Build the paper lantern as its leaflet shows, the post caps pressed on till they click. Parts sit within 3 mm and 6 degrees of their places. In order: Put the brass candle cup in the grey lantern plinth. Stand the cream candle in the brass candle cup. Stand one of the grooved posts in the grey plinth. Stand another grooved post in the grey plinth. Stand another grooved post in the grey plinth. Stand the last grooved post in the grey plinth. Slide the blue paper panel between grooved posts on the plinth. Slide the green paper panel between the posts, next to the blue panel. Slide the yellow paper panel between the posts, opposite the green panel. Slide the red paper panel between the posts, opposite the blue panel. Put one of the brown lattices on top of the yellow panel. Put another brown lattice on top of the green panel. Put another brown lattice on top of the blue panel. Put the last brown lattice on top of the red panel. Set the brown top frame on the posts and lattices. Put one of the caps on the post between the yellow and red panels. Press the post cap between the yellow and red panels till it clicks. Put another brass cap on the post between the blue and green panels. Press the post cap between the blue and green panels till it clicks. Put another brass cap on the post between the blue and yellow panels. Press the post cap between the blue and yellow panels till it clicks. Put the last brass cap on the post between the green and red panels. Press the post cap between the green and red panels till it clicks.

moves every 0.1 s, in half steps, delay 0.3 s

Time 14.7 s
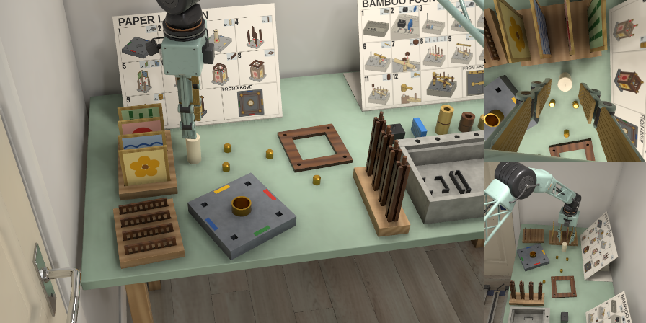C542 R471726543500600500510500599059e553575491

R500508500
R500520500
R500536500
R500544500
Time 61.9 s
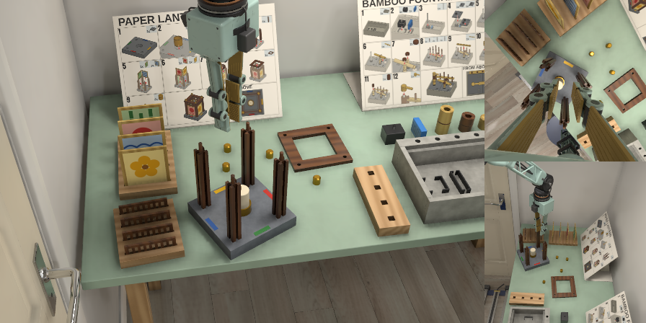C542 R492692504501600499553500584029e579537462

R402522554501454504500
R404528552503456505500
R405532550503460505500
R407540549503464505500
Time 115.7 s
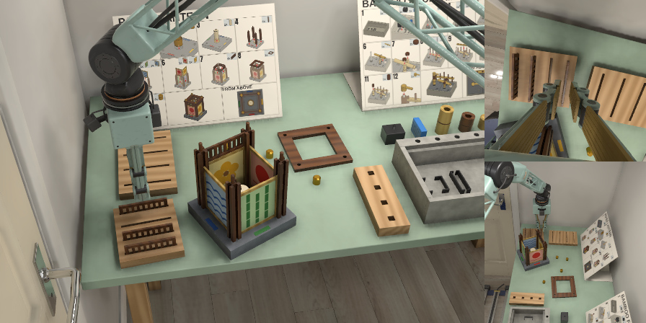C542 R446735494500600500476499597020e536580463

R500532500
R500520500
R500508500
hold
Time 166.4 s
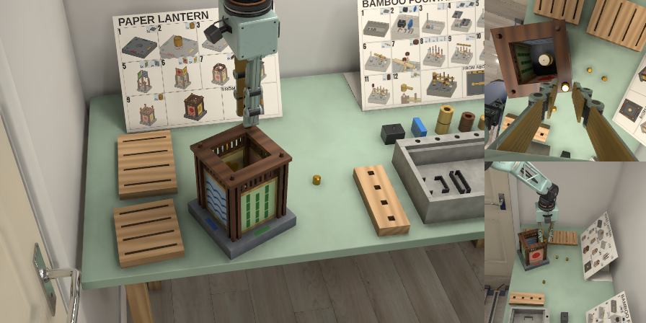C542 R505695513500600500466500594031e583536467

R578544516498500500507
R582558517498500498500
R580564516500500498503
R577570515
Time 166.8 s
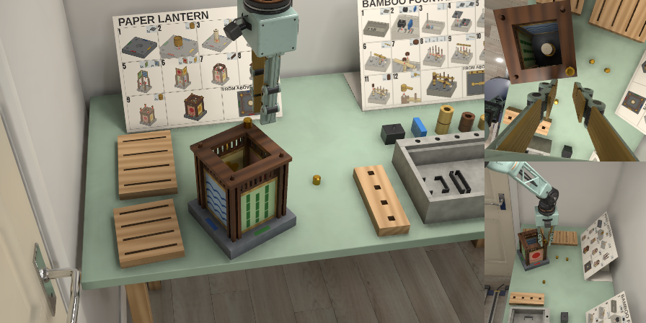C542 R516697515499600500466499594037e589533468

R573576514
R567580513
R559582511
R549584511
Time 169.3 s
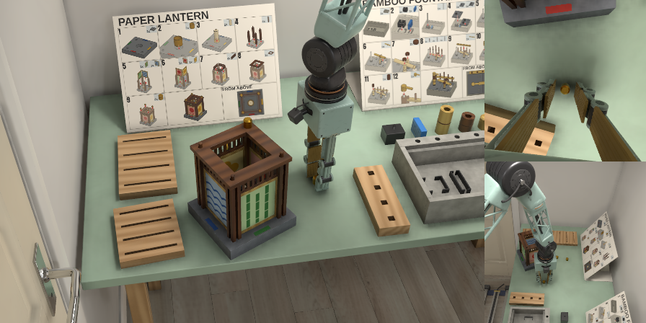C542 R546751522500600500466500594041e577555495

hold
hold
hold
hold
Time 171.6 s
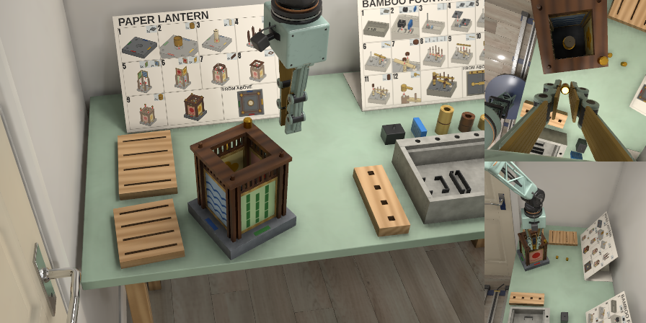C542 R524692499500600502466499594018e598525457

R423506421
R430522429
R450540450
R472550471
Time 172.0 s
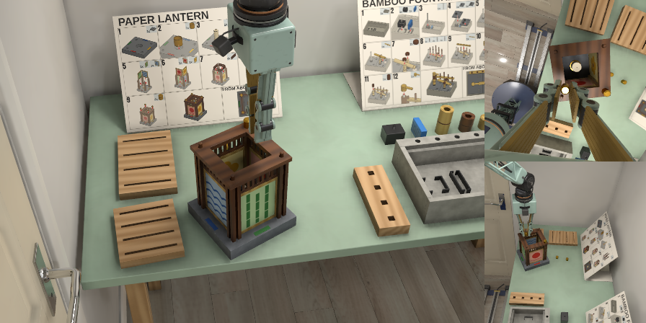C542 R511685485501600502466499594018e593526448

R487542487
R497528495
R500512500
hold
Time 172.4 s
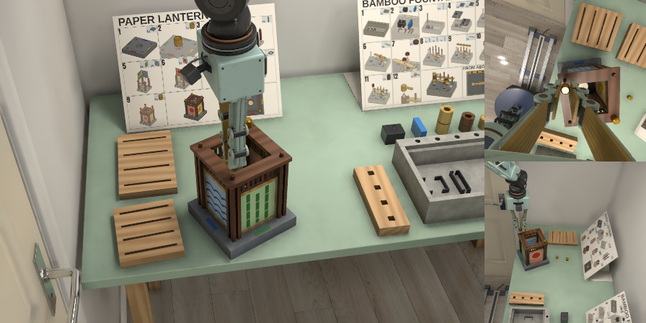C542 R498691472502600501466499594018e582531445

R500500500
hold
hold
hold
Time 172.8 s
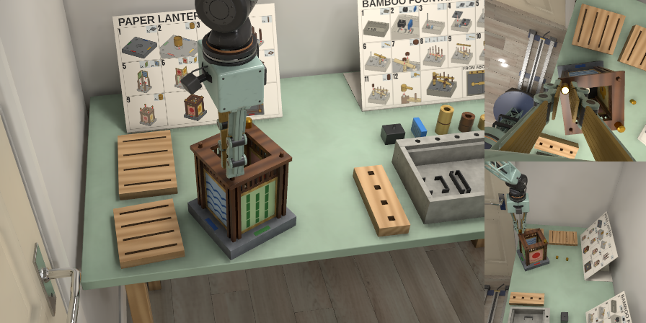C542 R497696471500600500466500594018e581532446

R500506500
R502512500
R500516500
R500514500
R500512500
R500510500
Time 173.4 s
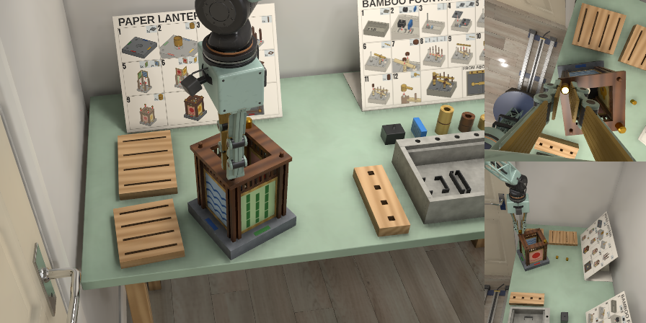C542 R497697471500600500466500594018e580532446

R500508500
R500506500
hold
hold
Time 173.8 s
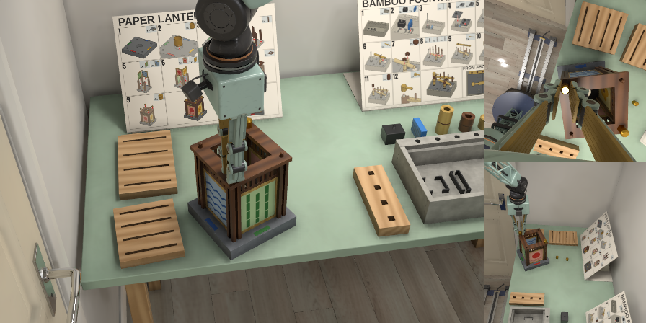C542 R497700471500600500466500594018e579533446

R500500500500500500513
hold
hold
hold
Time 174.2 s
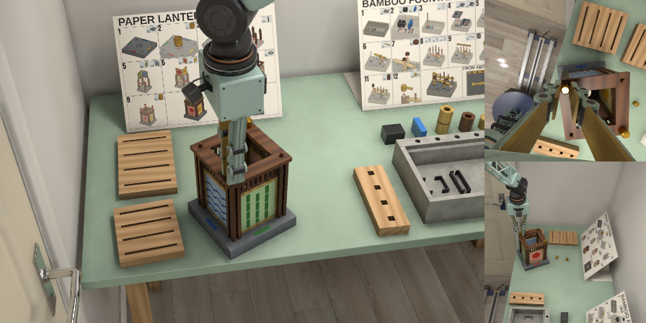C542 R497700471500600500466500594018e578534446

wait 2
R500490500
R500478500
R500474500
R498480500
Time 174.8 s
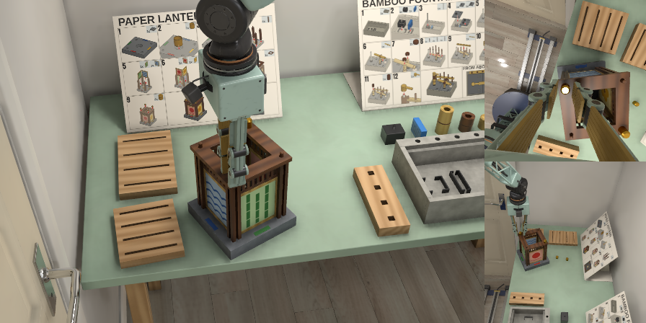C542 R497700471500600500466500594031e578534446

R498490500
hold
hold
R500500500500500500469
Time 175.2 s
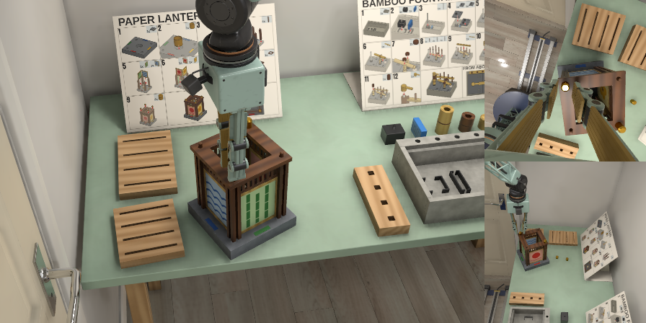C542 R497696471500600500466500594031e581532446

hold
hold
hold
hold
hold
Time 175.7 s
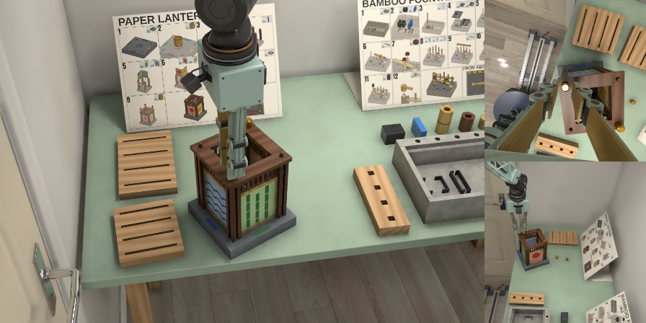C542 R497695471500600500466500594023e581532445

hold
R500504500
R500506500
R500506500
R500504500
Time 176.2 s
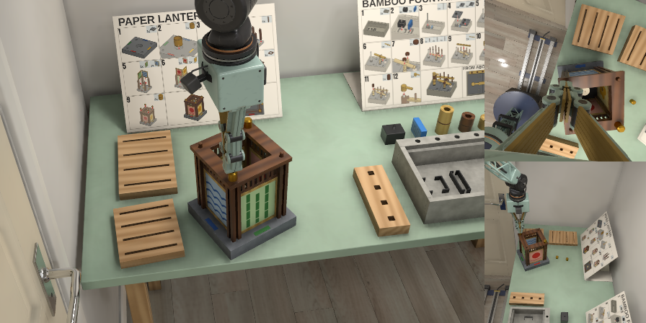C542 R497695471500600500466500594000e581532445

hold
R500502502
R500502500
R500504500
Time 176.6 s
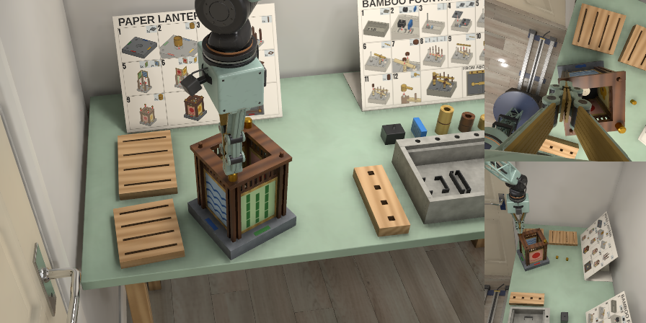C542 R497697471500600500466500594000e580532446

R500506500
R500508500
R500512500
R500514500
R500516500
hold
R500518500
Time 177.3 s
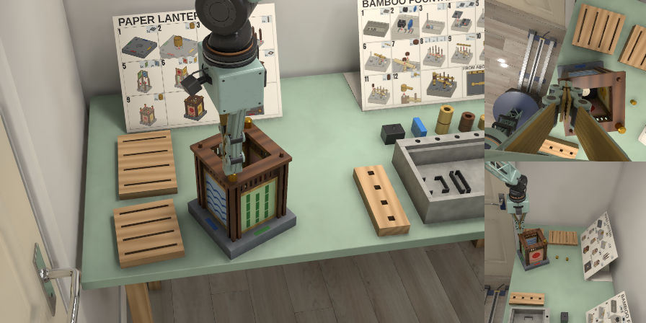C542 R497697471500600500466500594000e580532446

hold
hold
R500506500
R502496500500500500527
R502494500
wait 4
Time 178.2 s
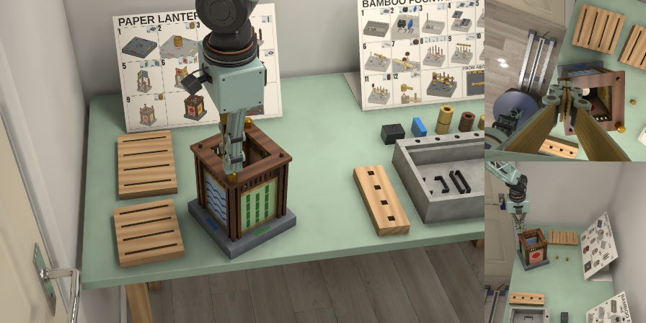C542 R497696472500600500466500594000e581532446

hold
R500506500
R500512500
R498518500
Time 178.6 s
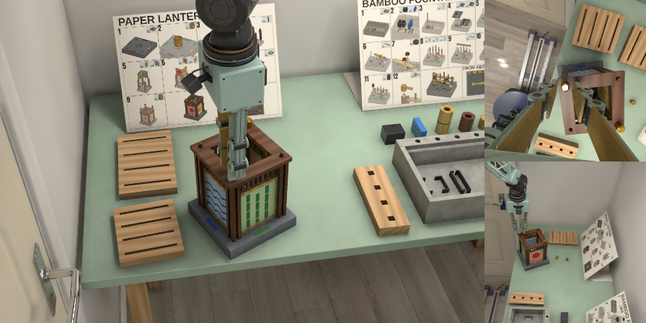C542 R497696472500600500466500594033e581532446

R500518500
R500516500
R500512500
hold
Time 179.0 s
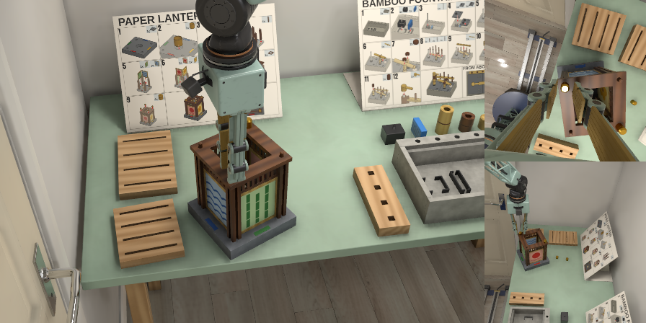C542 R497698472500600500466500594033e580533446

hold
R500500500500500500467
hold
hold
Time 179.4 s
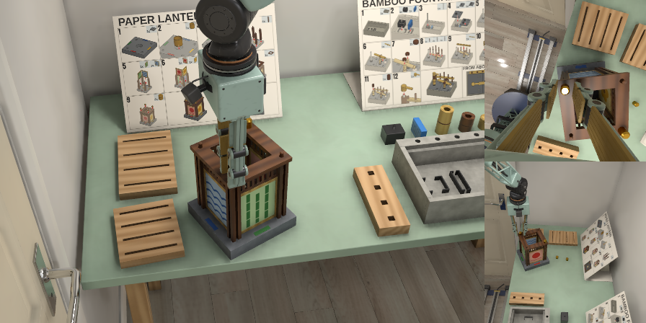C542 R497701471500600500466500594033e578534446

hold
hold
hold
hold
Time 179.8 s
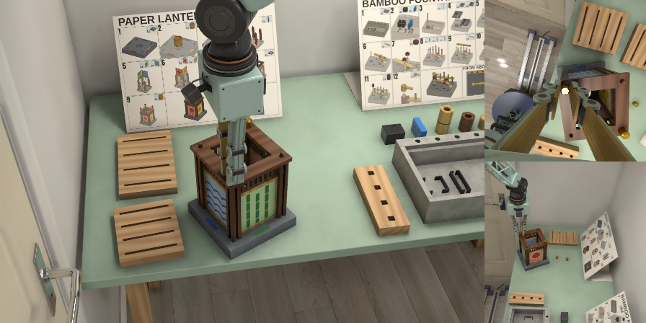C542 R497701471500600500466500594018e578534446

hold
R500496500
R500494500
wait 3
R500502500
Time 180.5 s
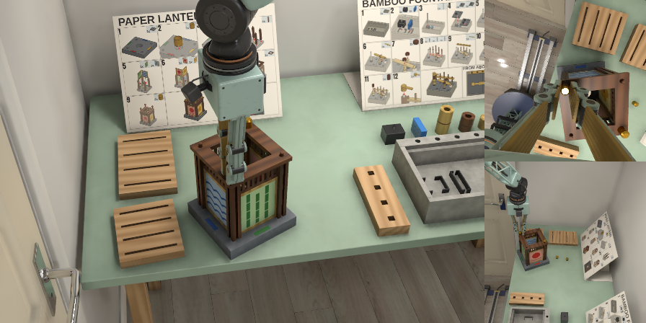C542 R497700471500600500466500594018e578534446

R500504500500500500513
R500504500
hold
hold
hold
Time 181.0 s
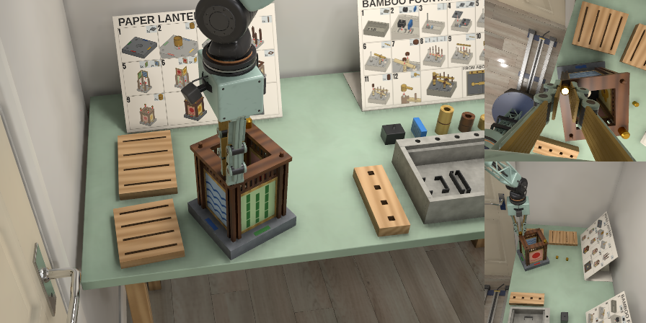C542 R497701471500600500466500594021e578534446

hold
R500488500
R502474502
R500454508
R500444518
R497444549500496500500
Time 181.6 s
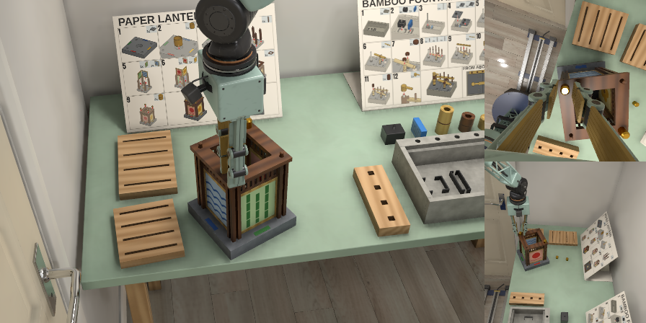C542 R497700472500600500466500594031e579534446

R495454579498494498503
R492472601498494498503
R492486609500494498504
R495498614502492500500
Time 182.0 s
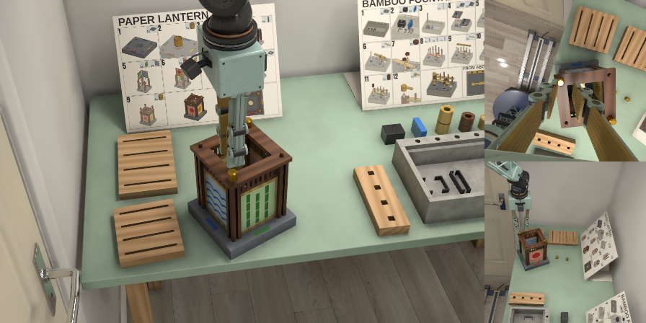C542 R497689476499600501465499594031e584530447

R492508615502492500503
R493520611502490500500
R492530609504490501500
R494540607504490501500
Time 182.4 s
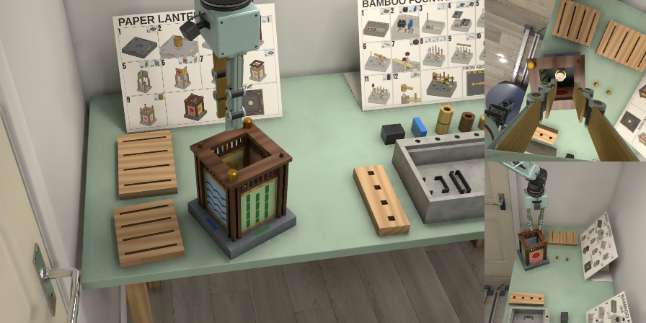C542 R495685498500600499460501592036e584533458

R495550603504492501504
R494560597504492501500
R494570589504490501500
R494582581506490501500
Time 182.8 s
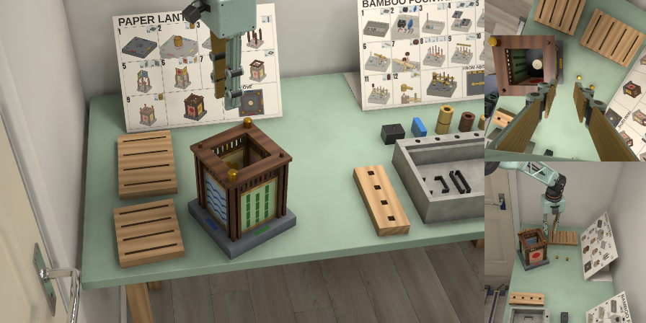C542 R494690521500600498454502589037e579541472

R496592571506492501500
R497598557503494503500
R498604547503494503500
R496604534503494503500
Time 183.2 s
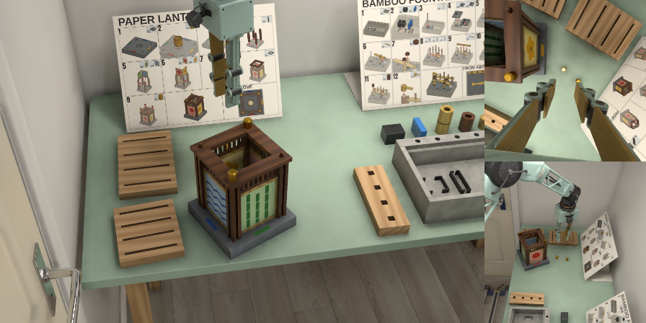C542 R493704540501600498448502585041e572553485

R497600522505494503500
R501586513
R502568502
R500544500
